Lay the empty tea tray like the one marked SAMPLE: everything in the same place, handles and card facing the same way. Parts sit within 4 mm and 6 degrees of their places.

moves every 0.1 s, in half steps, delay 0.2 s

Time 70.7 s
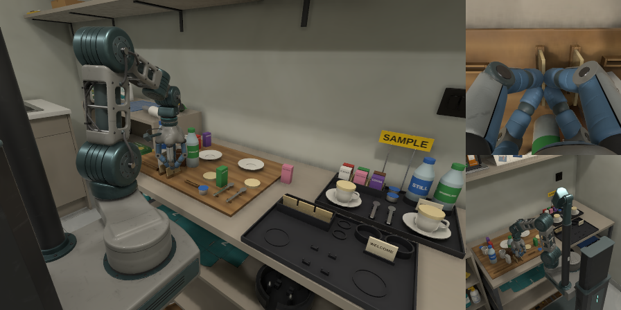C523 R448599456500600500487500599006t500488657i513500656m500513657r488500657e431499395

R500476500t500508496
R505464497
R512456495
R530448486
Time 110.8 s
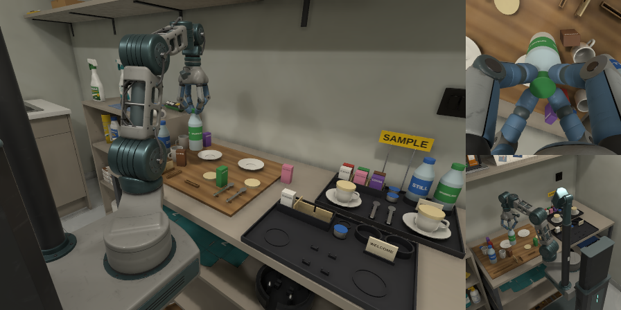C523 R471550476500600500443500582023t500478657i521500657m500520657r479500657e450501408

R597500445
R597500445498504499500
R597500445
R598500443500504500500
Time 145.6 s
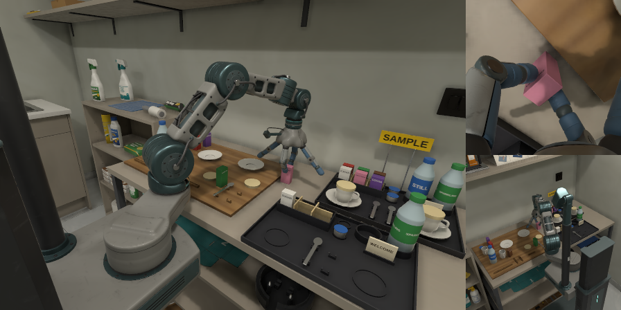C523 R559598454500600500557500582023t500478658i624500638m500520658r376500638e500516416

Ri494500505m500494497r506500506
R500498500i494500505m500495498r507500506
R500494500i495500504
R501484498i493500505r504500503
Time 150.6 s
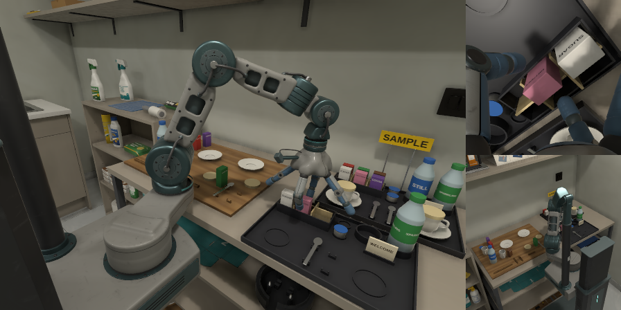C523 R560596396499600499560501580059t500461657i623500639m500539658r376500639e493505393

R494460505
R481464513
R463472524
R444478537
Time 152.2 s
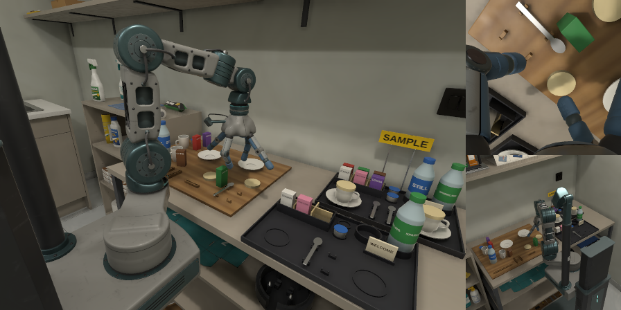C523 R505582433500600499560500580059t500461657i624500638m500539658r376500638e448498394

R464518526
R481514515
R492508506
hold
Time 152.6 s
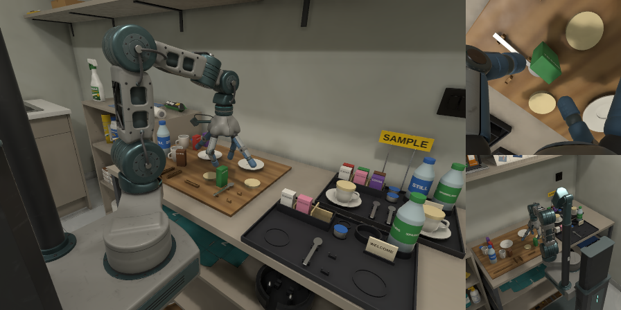C523 R496585439500600499560501580059t500461657i624500638m500539658r376500638e445498394

hold
hold
hold
R501512498501500498500t500504500m500495500e494504505
R500524500
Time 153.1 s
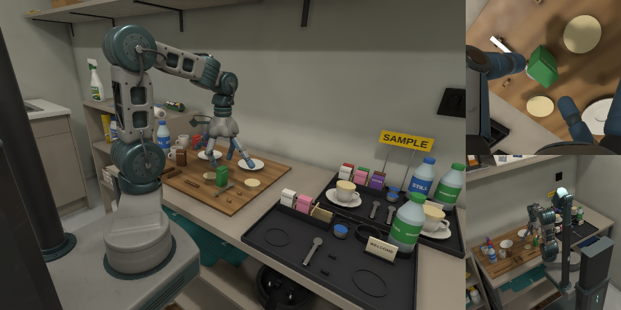C523 R496585439500600500560501580059t500461657i624500638m500539658r376500638e445498394

R498532499t500504500m500495500
R502534501t500504500m500495500
R500530500t500504500m500495500
R498522499t500504500m500495500
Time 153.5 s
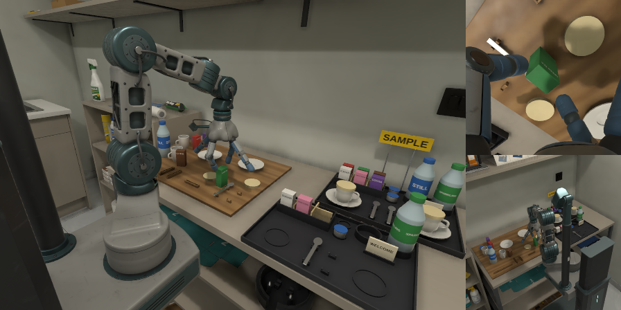C523 R496591439500600500560500580050t500465657i624500638m500534657r376500638e446499396

Rt500504500m500495500
Rt500504500m500495500
Rt500504500m500495500
R500500500t500504500m500495500
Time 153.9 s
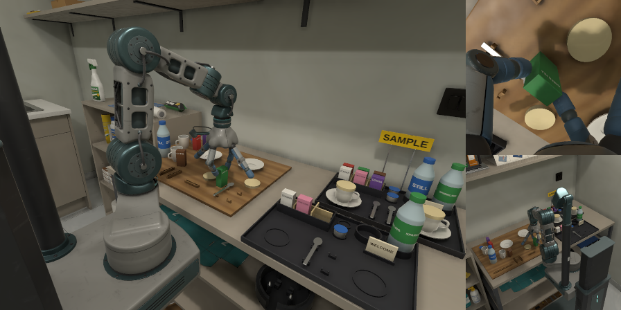C523 R496595439500600500560500580039t500470657i624500638m500528658r376500638e446499396

Rt500501499m500497498
Rt500503498i497500503m500493496r503500503
Ri494500505m500493497r506500505
R500498500t500505499i493500506r507500506
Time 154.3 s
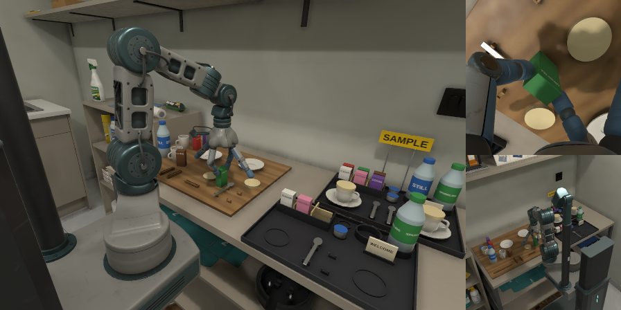C523 R496594439500600500560500580035t500472657i624500638m500526658r376500638e446499396

R502494501i494500505r506500505
R502482501500502500500i493500505r507500505
R503470499500504500500m500493498
R511458493500512500500
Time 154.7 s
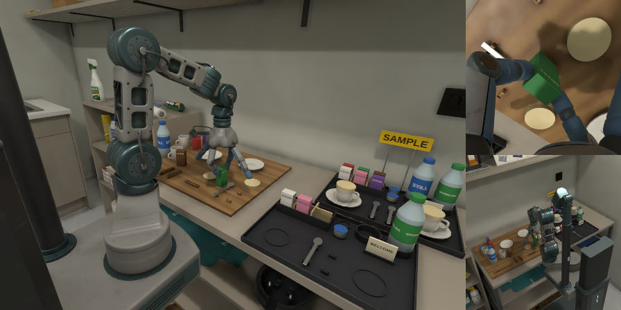C523 R496594439500600500560500580034t500473657i617500645m500526657r384500645e446499396

R523450486500522500500i495500503r505500503
R538444480499530502500i495500503m500493497r505500503
R548444475499534502500
R555448471500536500500
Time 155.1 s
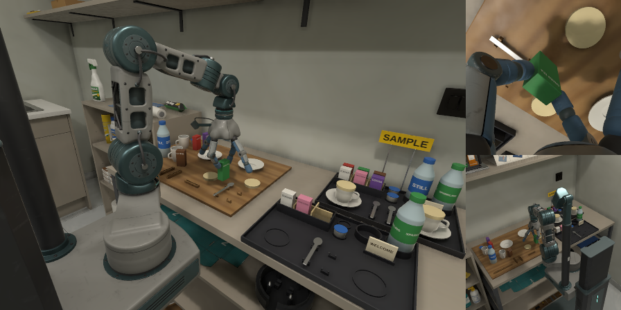C523 R499584437501600500569500572034t500473657i610500649m500526658r390500649e445499394

R561454467500538500500
R563460466500538500500
R565464466500538500500
R565468466500538500500
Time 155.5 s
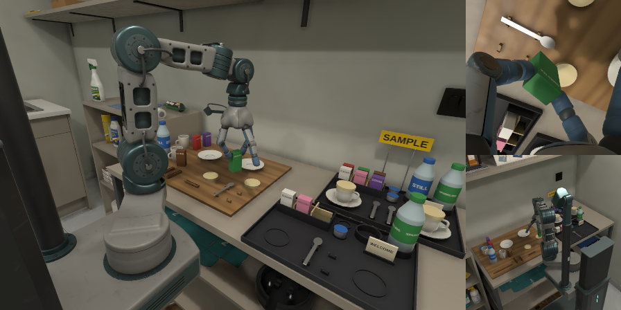C523 R511573431500600500586500551034t500473657i608500650m500525658r392500650e451499395

R565472466500538500500
R565476466500538500500
R565478466500536500500
R566482464500536500500
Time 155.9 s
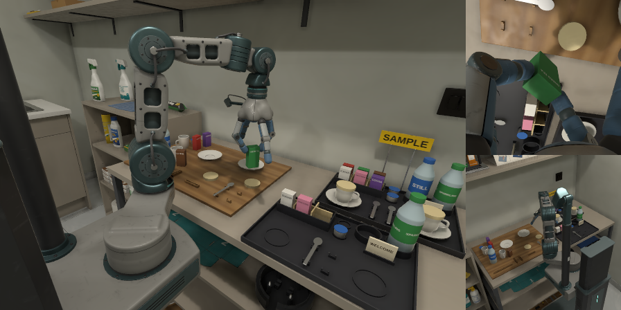C523 R525567424500600500597500525034t500473657i608500650m500525657r392500650e460499396

R566484464500538500500
R565490466498538499500
R565494466498538499500
R565500466501538498500
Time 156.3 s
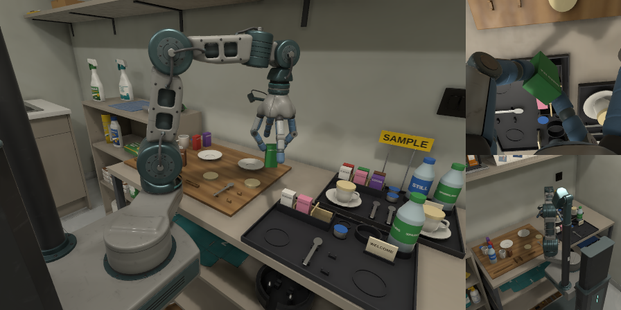C523 R539563416500600500600500497034t500473657i608500650m500525657r392500650e472500397

R563506466501538498500
R561516467500538500500
R560524471500536500500
R553536473501534498500
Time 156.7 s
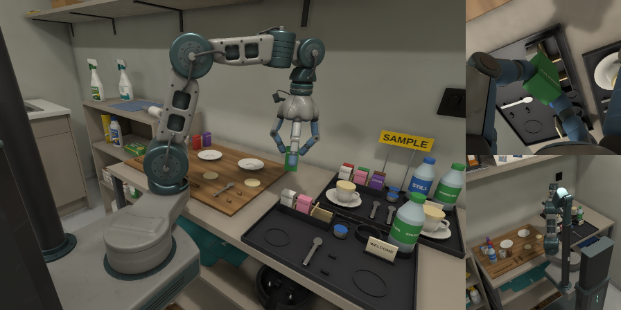C523 R553563409500600500595500469034t500473657i608500650m500525657r392500650e484502396

R543548476501532498500
R531560482501526498500
R522566490500520500500e520520504
R510556495500512500500e511516506
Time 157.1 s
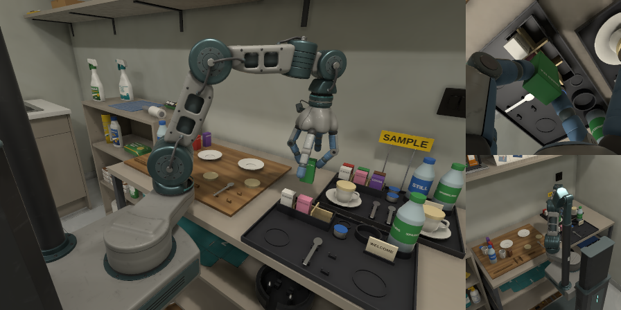C523 R563572404500600500585500447034t500473657i608500650m500525657r392500650e493505395

R503540499
R500520500
R498508499
hold
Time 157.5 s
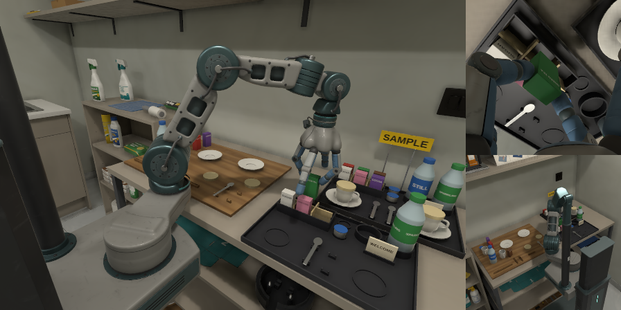C523 R566583403499600500580501441034t500473657i608500650m500525657r393500650e495507396

hold
R503510499
R500522500
R500532500
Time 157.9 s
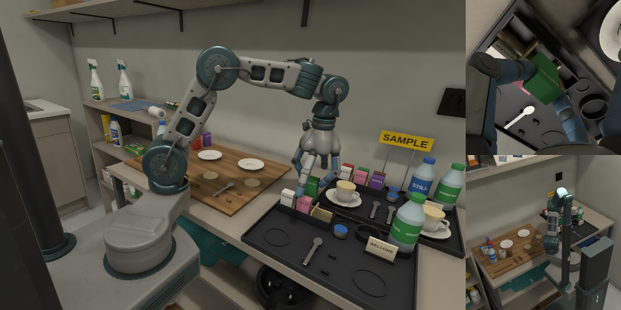C523 R565583403500600500581500441034t500473657i608500650m500525657r392500650e495507396

R500536500
R500536500
R500534500
R500528500
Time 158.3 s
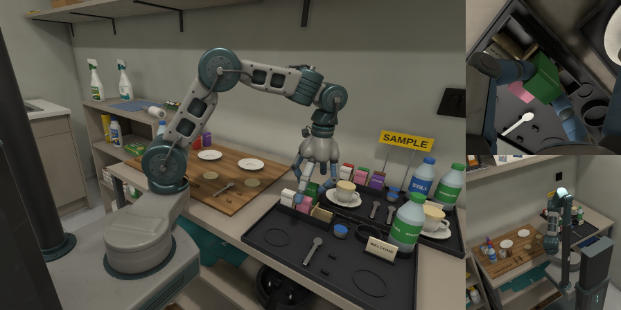C523 R566590403500600500581500441034t500473657i608500650m500525657r392500650e496508396

R500522500
R500512500
hold
hold
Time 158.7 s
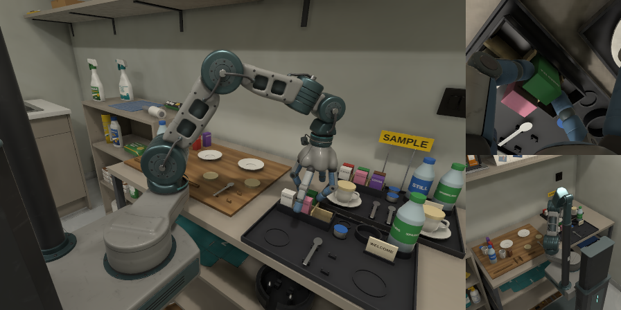C523 R566596403500600500581500441034t500473657i608500650m500525657r392500650e497509396

R500486500
R500470500
R498460499
R500458500
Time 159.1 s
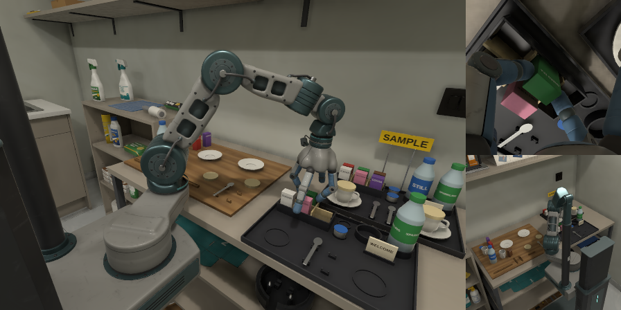C523 R566594403500600500581500441034t500473657i608500650m500525657r392500650e496509396

R500462500501500503500
R500468500
R501474498
R500480500
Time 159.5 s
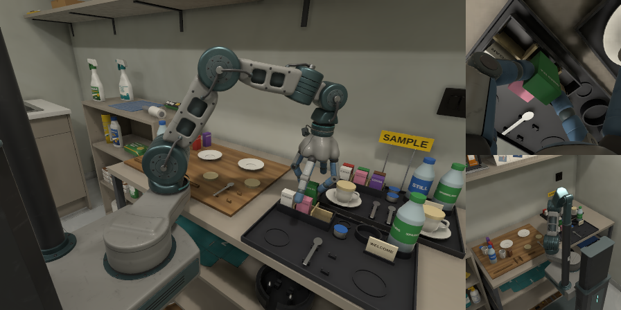C523 R565586403499600501581501441034t500473657i608500650m500525657r392500650e495507395

R500488500
hold
hold
hold
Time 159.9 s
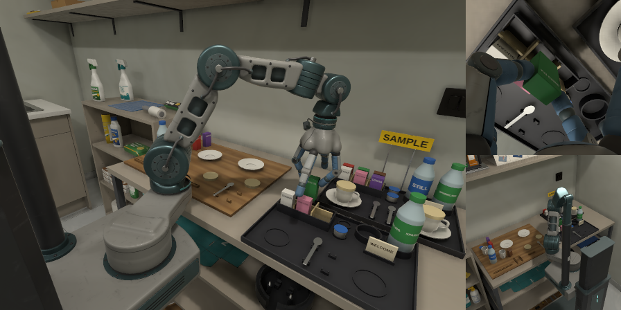C523 R565582402499600501581501441034t500473657i608500650m500525657r392500650e495507395

R501504503499500502500
R503512505499500504500
R503524503
R500536500
R498540499
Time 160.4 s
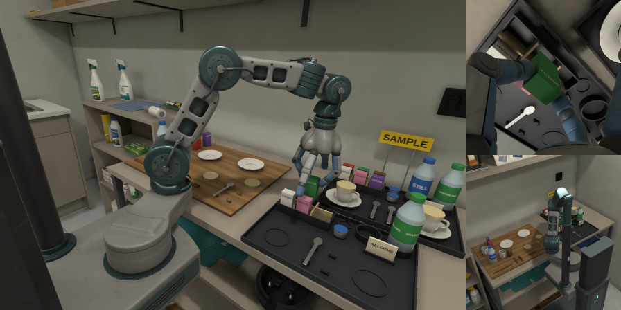C523 R566584403497600500581502441034t500473657i608500650m500525657r392500650e497508395

R500540500
R502536501
R500528500
hold
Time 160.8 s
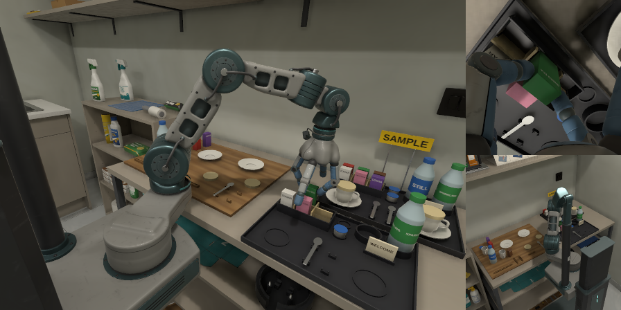C523 R566593403497600500580503441034t500473657i608500650m500525657r393500650e499509396

hold
R500500500
hold
Rt500503499m500495499
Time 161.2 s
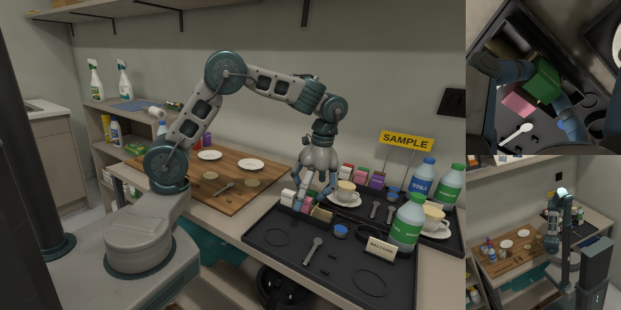C523 R566595403497600500581502441034t500473657i608500650m500525657r392500650e499509396

Rt500501500m500498500
Rt500499500m500501500
Rt500497500m500503499
Rt500495500m500505499
Rt500495500i508500495m500506500r492500495
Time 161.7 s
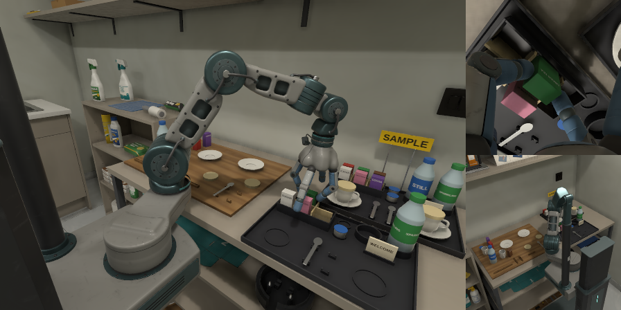C523 R566595403497600500581502441037t500471658i608500650m500527658r392500650e499509396

Rt500498500i511500492m500504500r489500492
Ri512500491r488500491
R500498500i509500493r491500492
R500484500i506500495r494500495
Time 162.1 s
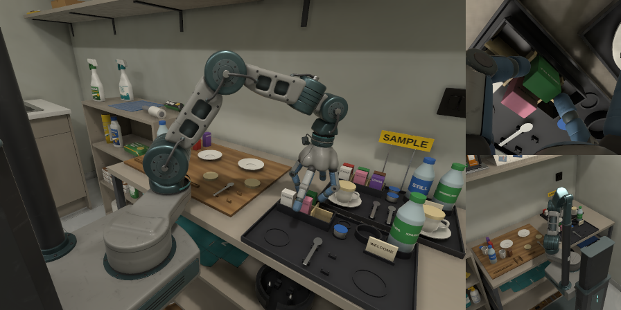C523 R566595403497600500581502441046t500467658i617500644m500532658r383500644e499509396

R500466500500498500500i504500497r496500497
R495448503500492500500r498500499
R487438508500486500500r499500499
R471438520500478500500
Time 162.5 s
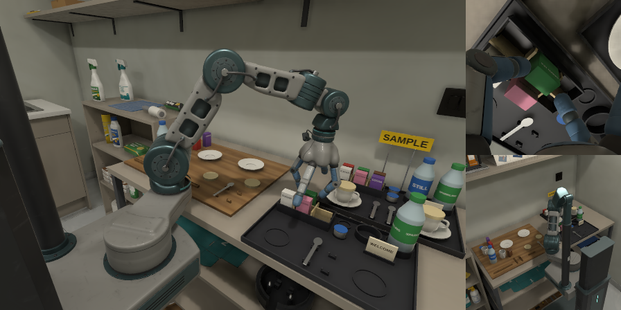C523 R565589403497600500582502443046t500467658i624500639m500533657r376500639e497508396

R455444530500468500500
R439452541500462500500
R430458547500462500500
R425466550500462500500
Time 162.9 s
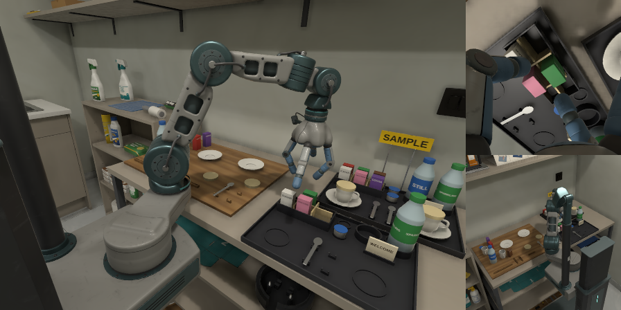C523 R557577409498600500592502462046t500467658i624500638m500533657r376500638e487504397

R421472551500462500500
R419478552500462500500
R418480554500460500500
R419484556499460502500
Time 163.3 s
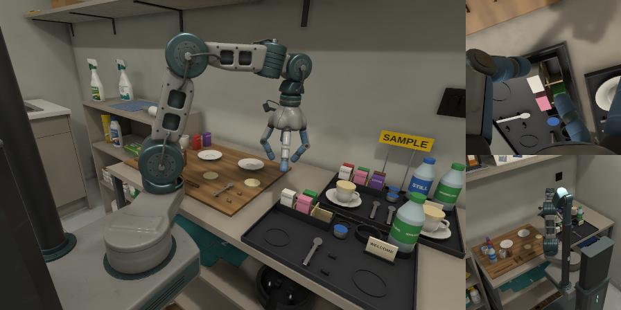C523 R540570420499600499599501489046t500467658i624500638m500533657r376500638e472500398

R417486556499462502500
R417490556500462500500e442500503
R415490555500460500500
R413492556500460500500
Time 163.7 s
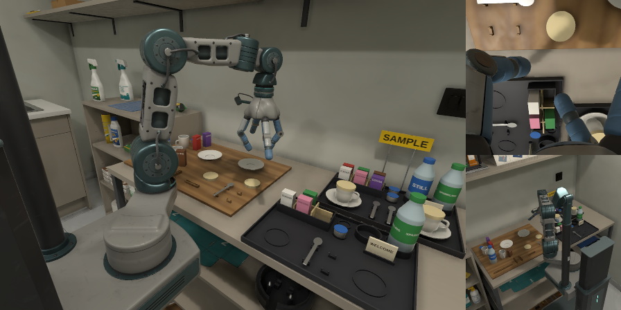C523 R523567432500600499598501518046t500467658i624500638m500533657r376500638e459499398

R417496558500462500500
R417498558501462503500
R415500557501462503500
R417502556502462501500
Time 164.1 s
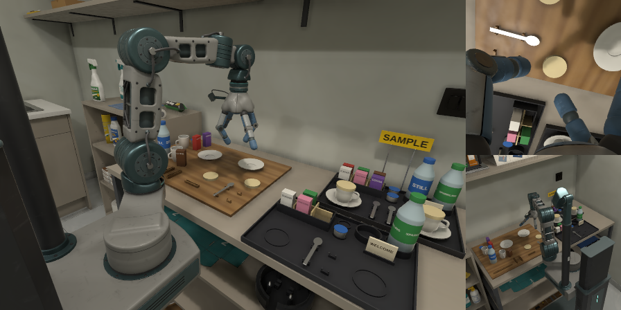C523 R504566444500600499589501546046t500467658i624500638m500533657r376500638e450499398

R415504555500460500500
R415508555500460500500
R417510556502460501500
R420512554502462501500
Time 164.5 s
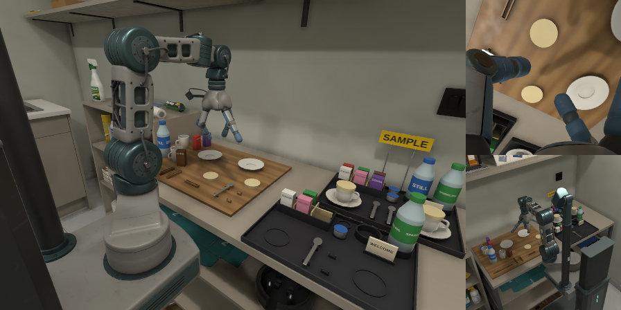C523 R486567456500600499572501569046t500467658i624500638m500533657r376500638e444499398

R420514552501462503500
R422520553501462503500
R425524552502460501500
R426530548502460501500
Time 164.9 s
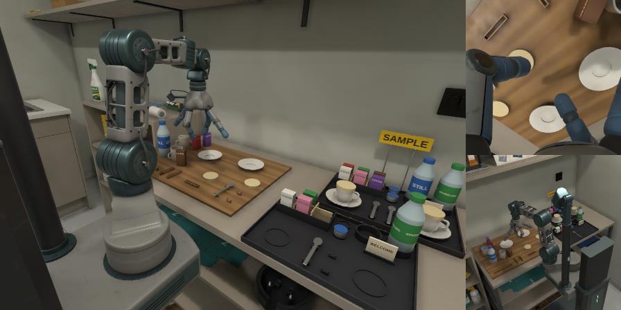C523 R469570467500600499549501587046t500467658i624500638m500533657r376500638e441500402

R431536545502462501500e480512529
R446542537502468501500
R460544527502472501500
R476542516502478501500
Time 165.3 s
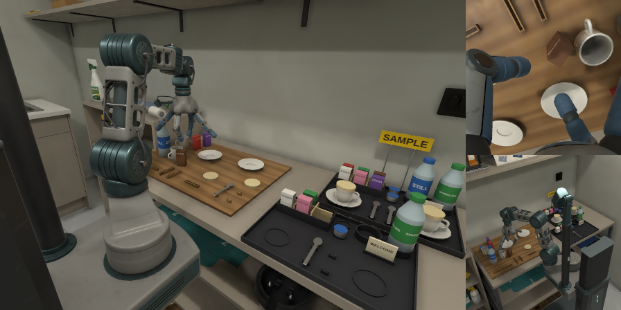C523 R454578477500600500524500597046t500467658i624500638m500533657r376500638e438502408

R487536507500486500500
R495520503500494500500
hold
hold
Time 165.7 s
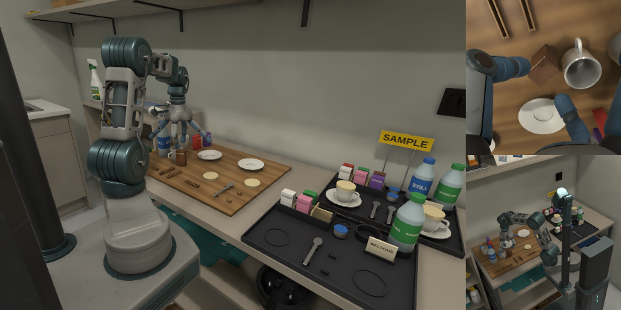C523 R451585479500600500513500599046t500467658i624500638m500533657r376500638e437503411

hold
R501510498t500505500m500495500
R503520499
R502526501500498500500t500506500m500495500
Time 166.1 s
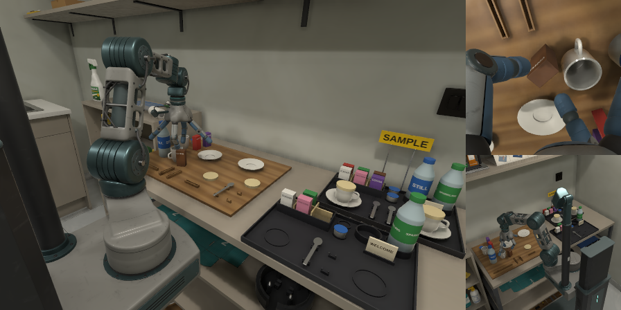C523 R451586479500600500513500599044t500469658i624500638m500532657r376500638e437503411

R500526500t500506500m500495500
R500524500t500506500m500495500
R500518500t500506500m500495500
R500510500t500506500m500495500
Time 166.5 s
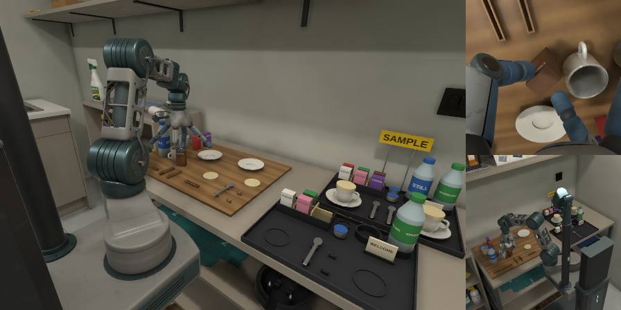C523 R451592479500600500512500599030t500477658i624500638m500525658r376500638e437504412

Rt500506500m500495500
Rt500501500m500498500
Rt500503498m500495497r501500501
Rt500504497i496500503m500493496r504500504
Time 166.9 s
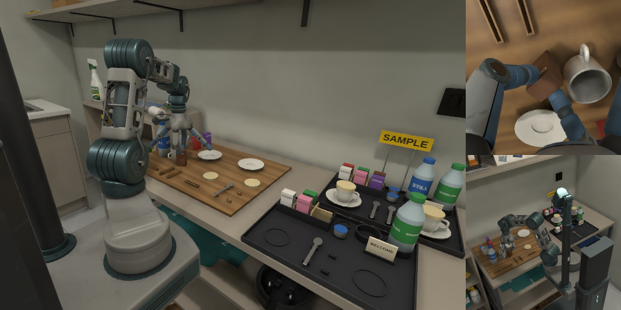C523 R451593479500600500512500599022t500481658i624500638m500522658r376500638e437504413

Rt500506498i494500505m500492497r506500505
Rt500505498i493500506r506500505
R500498500i493500505r506500505
R500494500i493500505r507500505
R503484499500502500500i494500505
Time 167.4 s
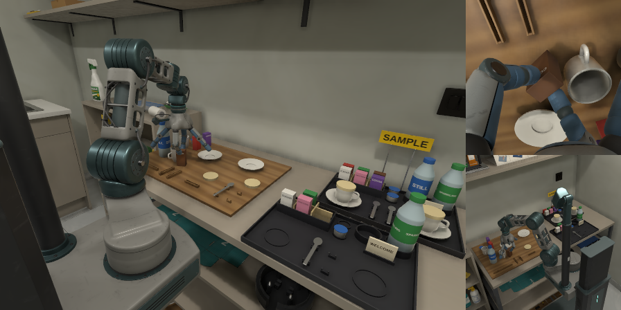C523 R451593479500600500512500599021t500482658i618500644m500522658r382500643e437504413

R508474496i493500504
R521468486500504500500i495500503r504500503
R538468474500506500500i499500501r505500503
R559470460500510500500i498500501
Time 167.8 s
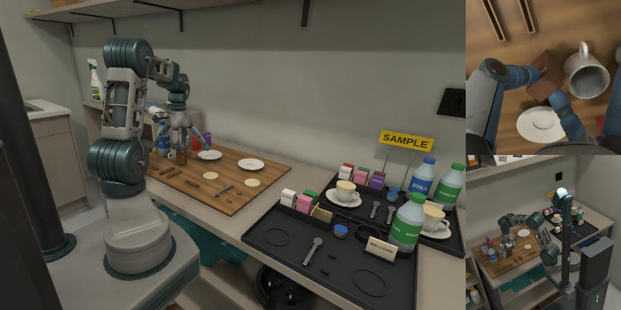C523 R452589479500600500513500599021t500482657i609500650m500522658r388500648e438503410

R574470452500510500500
R583472444500510500500i500500499
R586476441498510499500i499500500
R588478440498510499500
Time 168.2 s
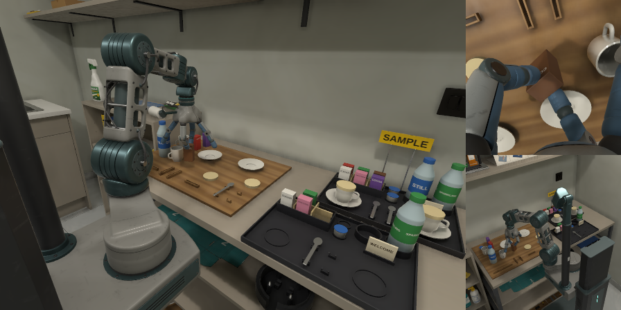C523 R465582470500600501519499598021t500482657i607500651m500522658r393500651e441500403

R589480438498510499500
R591482439500510500500e515496486
R591484439500510500500
R588486440498510499500
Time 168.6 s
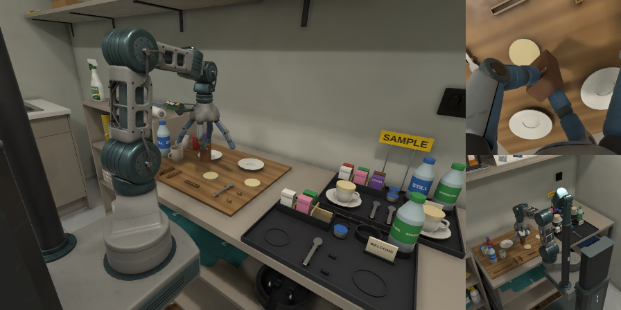C523 R484578457500600500526500596021t500482657i607500651m500522658r393500651e445499398

R590486440498510499500
R590486440498510499500
R591488439498510499500
R591488439500510500500
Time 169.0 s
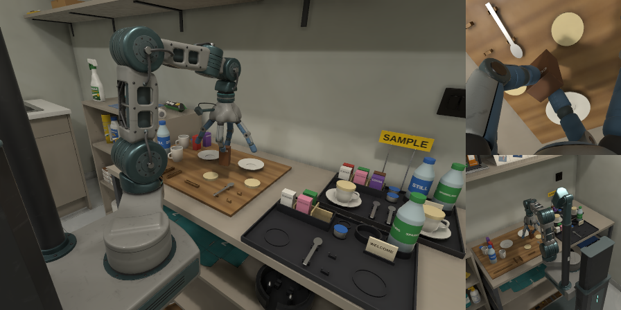C523 R503575444500600500533500594021t500482657i607500651m500522658r393500651e451499397

R591490439500510500500
R589490438498510499500
R590492440499510497500
R590494440501510498500
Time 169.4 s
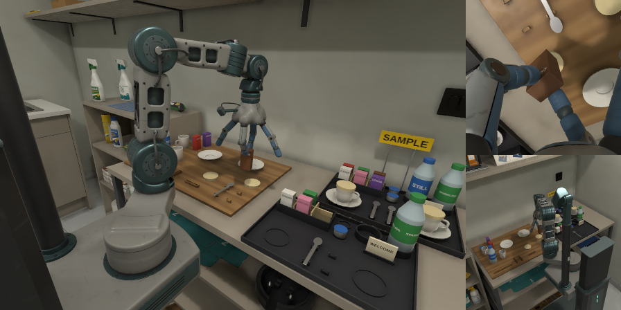C523 R522572431499600500540500592021t500482657i607500651m500522658r393500651e461499397

R591494439500510500500
R591494439500510500500
R591496439499510497500
R589500438499510497500
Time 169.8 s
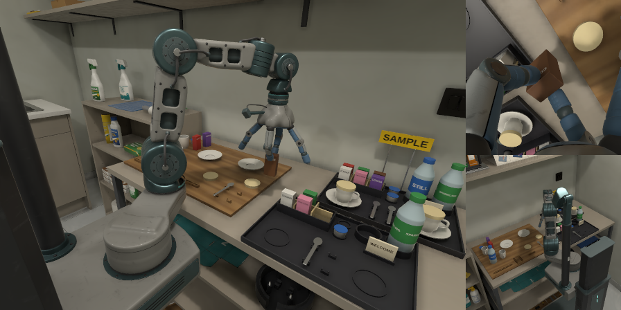C523 R542571418499600500547500589021t500482657i607500651m500522658r393500651e475500396

R588502440500510500500e576518491
R588504442500510500500
R583508444501510498500
R570512453501510498500
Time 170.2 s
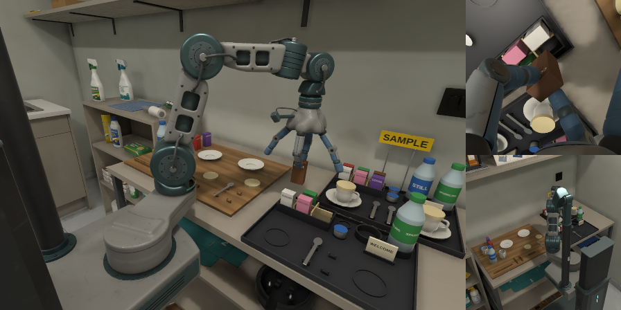C523 R561571405499600500553500585021t500482657i607500651m500522658r393500651e492503394

R556518461501510498500
R534526477
R516534488498504499500
R506536495t500503499m500491496
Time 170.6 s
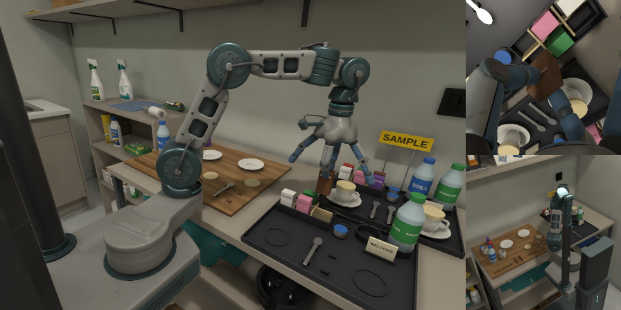C523 R575574396500600500559500581021t500482657i607500651m500522658r393500651e503506391

R502534501
R500520500501500498500
hold
hold
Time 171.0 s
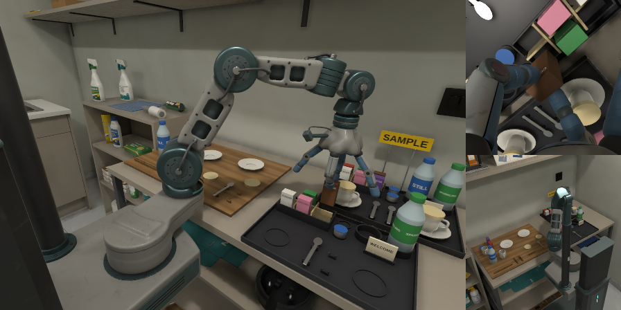C523 R576581395499600500560501580021t500481658i607500651m500521658r393500651e505507391

R499506497
R499512497500498500500
R499524497
R500534500
